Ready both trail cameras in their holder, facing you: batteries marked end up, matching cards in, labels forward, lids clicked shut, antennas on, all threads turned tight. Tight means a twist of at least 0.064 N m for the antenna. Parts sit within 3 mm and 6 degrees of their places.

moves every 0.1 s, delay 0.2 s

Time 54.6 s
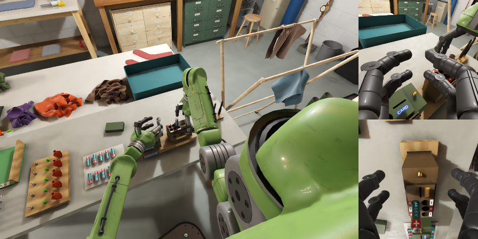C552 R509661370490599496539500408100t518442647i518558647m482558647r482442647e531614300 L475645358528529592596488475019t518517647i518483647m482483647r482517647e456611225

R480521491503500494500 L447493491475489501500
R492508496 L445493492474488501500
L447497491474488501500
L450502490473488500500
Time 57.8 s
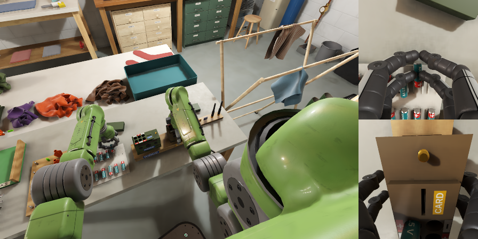C551 R500678369500600502539502408100t518442647i518558647m482558647r482442646e527624297 L415684356496599510592500540000t518508645i518494644m482491645r482509646e437598280

L500501500
hold
hold
hold
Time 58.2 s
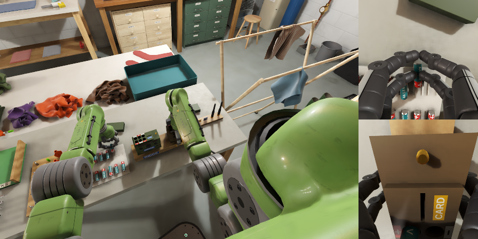C551 R500679369499600502539502408100t518442647i518558647m482558647r482442646e527624296 L415685357496599510592500540000t518508645i518494644m482491645r482509646e437598280

R501518498
R501524498 Lt500501500i500499500m500502499r500496498
R502522497 Lt500505501i500494502m500497501r500502500
R502511497 L500502501t500508502i500491503m500493502r500506501
R502491498 L497505504500497500500i500492502m500493502r500507501
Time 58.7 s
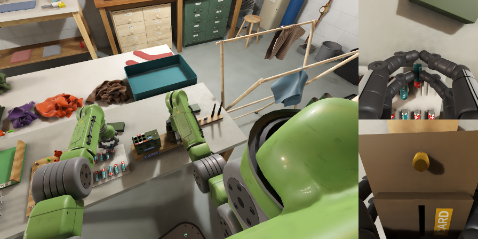C551 R500682369499600502539502408100t518442647i518558647m482558646r482442646e527625296 L415685357496599510592500540000t518508645i518493644m482491645r482509646e437598280

R501467499 L495506507500495500500m500494501r500507501
R500448501 L497502505500496500500e497501506
R499443499 L500501499
R495447502 Li500499500m500499500r500499500
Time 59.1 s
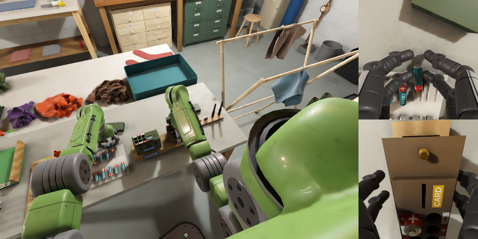C552 R501673367500600501539501408100t518442647i518558647m482558646r482442646e527623294 L414687357496599509590500544015t518516647i518485647m482485646r482516647e436597281

R489455510 Lm500501500r500499500
R479475525 Lm500501500
R472495534
R480502525
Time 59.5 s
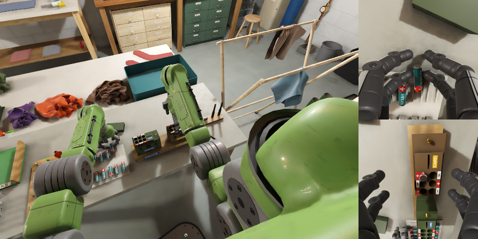C551 R497653372500600500539500408100t518442647i518558647m482558646r482442646e525612300 L414687358495599510590500545016t518516647i518484647m482483647r482516647e436598282

R492500508
hold
hold
hold
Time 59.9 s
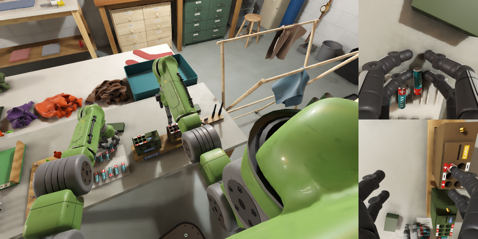C552 R491653379501600499539499408100t518442647i518558647m482558646r482442646e520608309 L414688357495599509590500545016t518516647i518484647m482484647r482516647e437598280

hold
R500502500 L499500497
hold
L500499497
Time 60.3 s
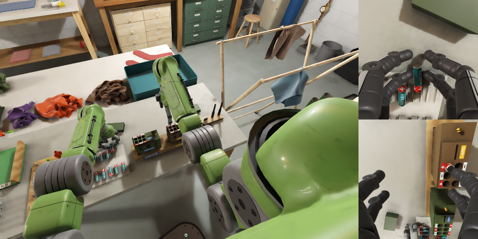C552 R490653380500600500539500408100t518442647i518558647m482558646r482442646e519608310 L414687357495599509590500544016t518516647i518484647m482484647r482516647e436598281

Lm500499500
hold
hold
R500505498 Lt500496500i500505500m500504500r500495500
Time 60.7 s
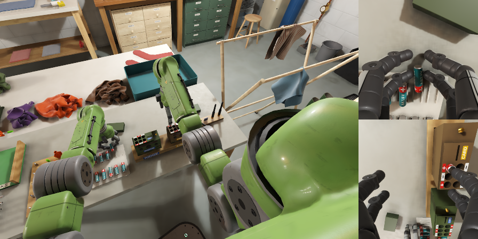C552 R491654379500600500539500408100t518442647i518558647m482558646r482442646e520608309 L414687357495599509590500545016t518516647i518484647m482484647r482516647e437599280

R500511498 Lt500496498i500505498m500505498r500495498
R500514498 Lt500493498i500509497m500509497r500491497
R500514498i500499500 Lt500494498i500508497m500509497r500492497
R501519497 Lt500496499
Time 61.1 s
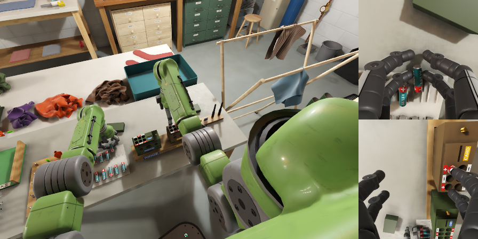C552 R491656380500600500539500408102t518442647i518560646m482558646r482442646e520610309 L414687357495599509590500544008t518512646i518488646m482486646r482513646e437599280

R501522497i500495502 L502496498i500503499
R502521496i500494503 L505479497503501500500
Ri500491505e505515491 L508460496506503500500e509521471
R504506494i500490505e506517489 L514453494510505500500e512528462
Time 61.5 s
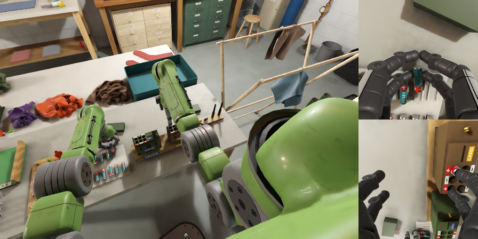C551 R490658381503600498539497408106t518442647i518564643m482558646r482442646e519610312 L414686357495599510590500544000t518508645i518494644m482487646r482513646e437599281

R507487494503500505500i500489506e506519490 L520453492515507500500e514522457
R517478495503500507500i500492504e507516493 L524451490518508500500e514516455
R538486491501501510500i500498501 L527448488520509500500e514515455
R555501486498501512500i500503499 L531448488522511500500
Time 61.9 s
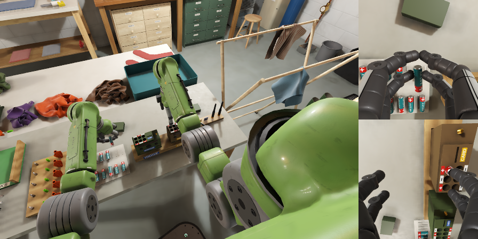C552 R492654379501600497540497408097t518442647i518555648m482558646r482442646e519610311 L421665354497596529593492536000t518508645i518494644m482487646r482513646e442607263

R562509485496500513500 L538454490524512500500
R551509488496500511500 L545466494526512500500
R526505494i500502499 L552481500527513500500
L556494503528513499500
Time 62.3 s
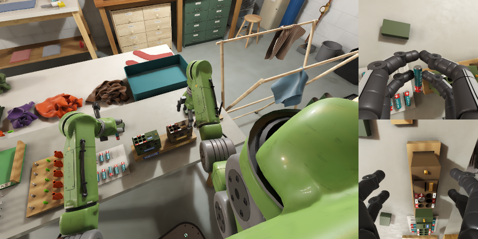C551 R515655374483598493539500408099t518442647i518557647m482558646r482442646e532616306 L436644352503580560597484516000t518508645i518494644m482487646r482513646e448615244

L556500504528513499500
L558502504528513500500
L560503505528513500500
R501499498 L560503504528513500500
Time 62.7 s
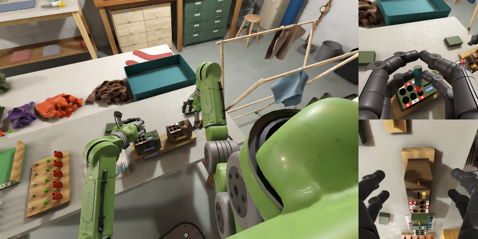C552 R518656373481598492539500408100t518442647i518558647m482558646r482442646e535616304 L461641354517550585598483490000t518508645i518494644m482487646r482513646e454625227

L557503504527512500500
Re500480496 L552503505525511499500
L541506508520508499500
L531508510514506500500
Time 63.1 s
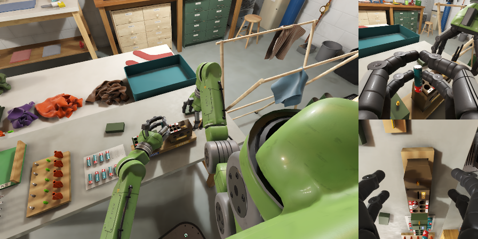C551 R518656374481598492539500408100t518442647i518558647m482558646r482442646e535616304 L487641357534514593594492467000t518508645i518494644m482487646r482513646e456634222

R499499499500500500500 L526508511511505500500
L515504507
L505500501502501500500
L500500497
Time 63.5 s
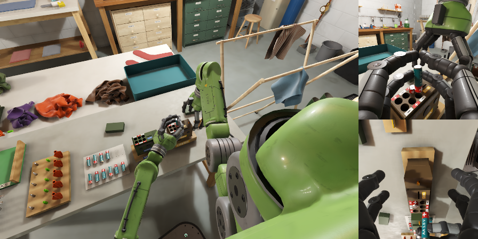C552 R518656373481598492539500408100t518442647i518558647m482558646r482442646e535611303 L501644362541495591591499459000t518508645i518494644m482487646r482513646e459644228

hold
hold
hold
hold
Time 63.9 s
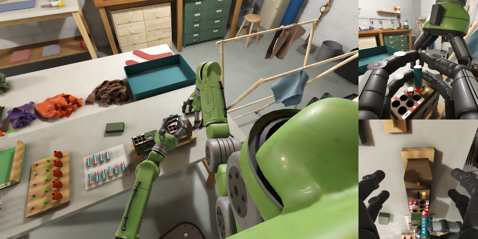C552 R518656373481598492539500408100t518442647i518558647m482558646r482442646e535611303 L501644362542495591591500458000t518508645i518494644m482487646r482513646e459644229

R500499499 L500501500
R500498499
hold
hold
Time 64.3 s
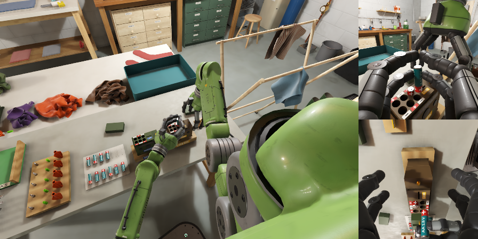C552 R518656373481598492539500408100t518442647i518558647m482558646r482442646e535611303 L501644362542495591591500458000t518508645i518494644m482487646r482513646e459644229

hold
L499501499501500501500
L500504499
L500504499501500501500
L500504499502500502500
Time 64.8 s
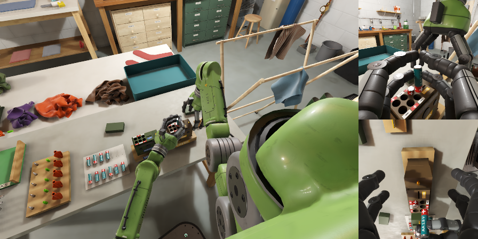C552 R518656373481598492539500408100t518442647i518558647m482558646r482442646e535611303 L501645362542495591591500458000t518508645i518494644m482487646r482513646e459644230

L500505499502500502500
L500504498
L500504498501500501500
L500503499
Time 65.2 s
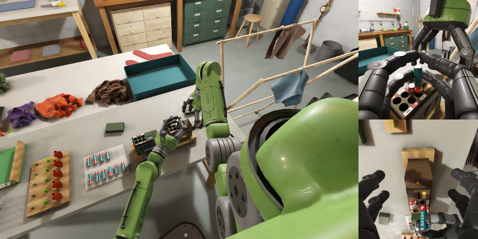C552 R518656373481598492539500408100t518442647i518558647m482558646r482442646e535611303 L501647362542494591591503458000t518508645i518494644m482487646r482513646e459645230

L500503499
L500503498
hold
hold
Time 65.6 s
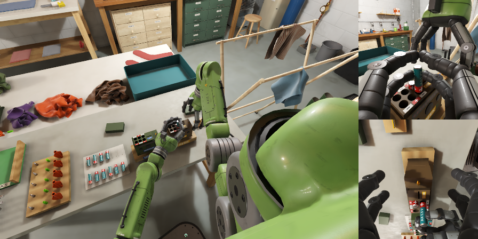C552 R518656373481598492539500408100t518442647i518558647m482558646r482442646e535611303 L501649362542493591591505458000t518508645i518494644m482487646r482513646e459645230

L499499499
hold
hold
hold
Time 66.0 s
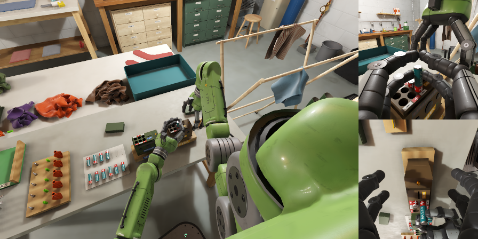C552 R518656373481598492539500408100t518442647i518558647m482558646r482442646e535611303 L501650362542493591591505458000t518508645i518494644m482488646r482513646e459645230

hold
hold
L500498498
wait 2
R500499498
Lt500502500i500498500m500504498r500495498
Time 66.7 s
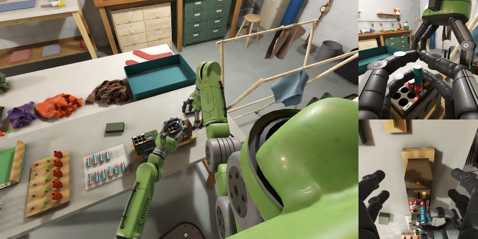C552 R518656373481598492539500408100t518442647i518558647m482558646r482442646e535611303 L501650362542494591591504458000t518508645i518494644m482487646r482513646e459645230

Lt500506502i500493502m500499500r500501500
Lt500509502i500490503m500496501r500504501
Li500491503m500495501
Lr500504500
Li500497500m500498500r500502500
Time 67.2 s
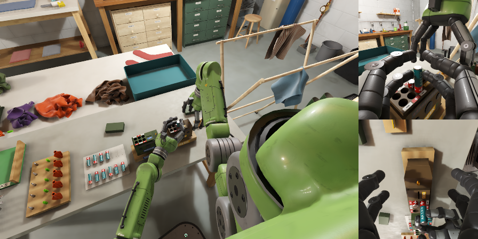C552 R518656373481598492539500408100t518442647i518558647m482558646r482442646e535611303 L501649362542493591591505458012t518515646i518487646m482485647r482515647e459645230

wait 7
L499499498
L494498490499499500500
L488498483497499500500
L481497485494498500500
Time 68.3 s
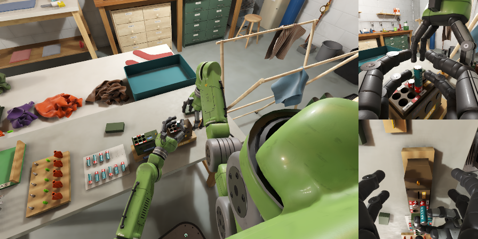C552 R518656373481598492539500408100t518442647i518558647m482558646r482442646e535611303 L501649362542493591591505458019t518517647i518483646m482483647r482518647e459645230

L476495492491496500500
L474495496489494499500
R499500499 L474495496488494499500
R486509492502500496500 L466494496484493500500
